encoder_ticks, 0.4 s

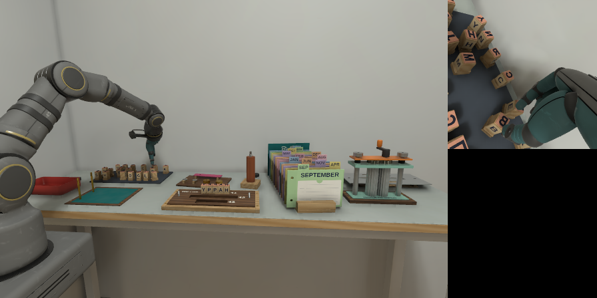R joints 2 37 -18 78 51 46 -71, 614 -62 68, 1 0 -100, 89 45 1, 14, tips 13 21 105, 13 58 105, 6 37 62. Torso joints 441. Base. Camera -308 -474 292, 98 12 -18, 12 -99 -2
2075,2474,1844,2938,2625,2574,1239,14,13,21,105,13,58,105,6,37,62,441,0,0,2048

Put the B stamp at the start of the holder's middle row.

2081,2482,1850,2935,2627,2578,1221,14,13,21,105,13,58,105,6,37,62,441,0,0,2048
